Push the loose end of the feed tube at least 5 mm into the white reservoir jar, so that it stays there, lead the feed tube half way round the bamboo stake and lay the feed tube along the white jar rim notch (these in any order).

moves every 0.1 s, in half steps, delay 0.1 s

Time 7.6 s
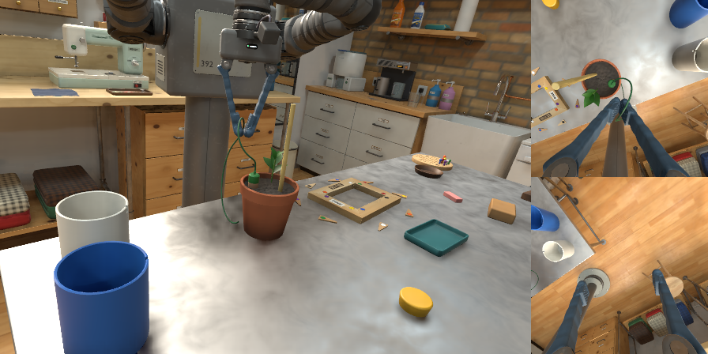C521 R371497350500600500404500471124e430460403 L491534396501600494401501488000e546469462

L532440452496548501500
L535442449492550499500
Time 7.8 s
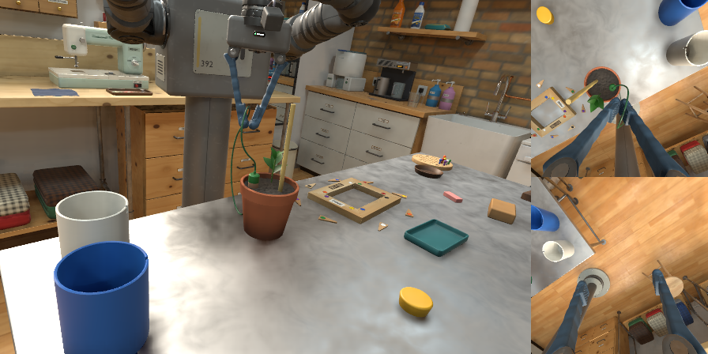C521 R371497350500600500404500471124e430460403 L494529392499600495400499500000e545466462

L536448447492548497500
L538456445493548495500
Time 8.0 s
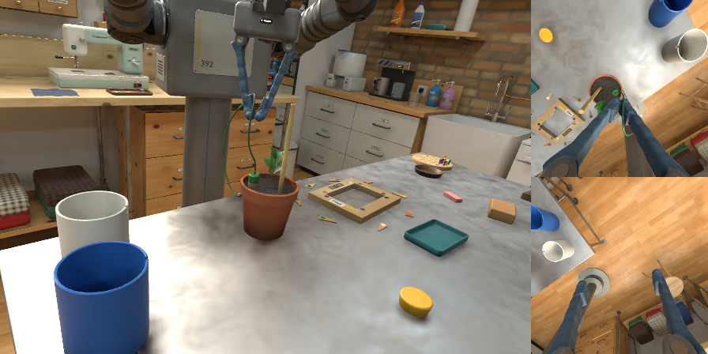C521 R371497350500600500404500471124e430460403 L496526389498600494401499510000e543464462

L541468449493548495500
L546480453496550494500
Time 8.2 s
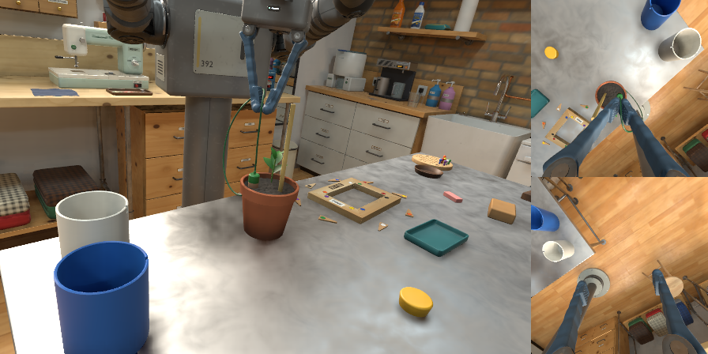C521 R371497350500600500404500471124e430460403 L499521384498600492404500527000e541462462

L560490462498548495500
L571498474500546494500
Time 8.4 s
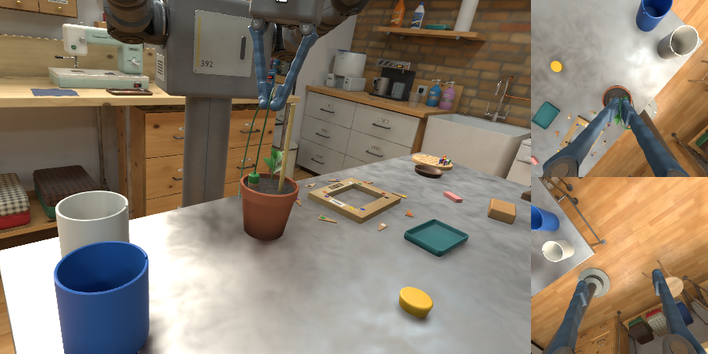C521 R371497350500600500404500471124e430460403 L503519380498600491408502539000e539462461

L569502484502538494500
L560504491502528494500
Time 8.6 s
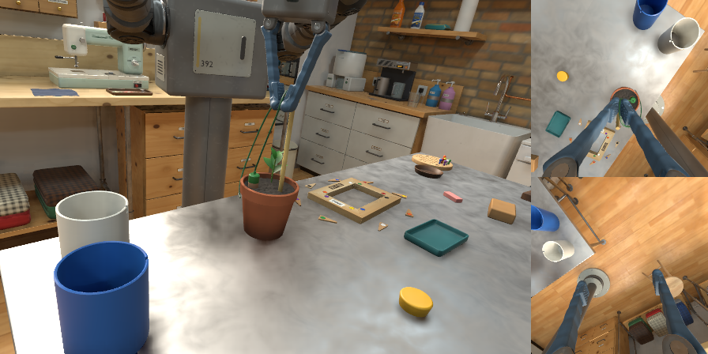C521 R371497350500600500404500471124e430460403 L507518378498600491414503551000e538462461

L537502496501516496500
hold
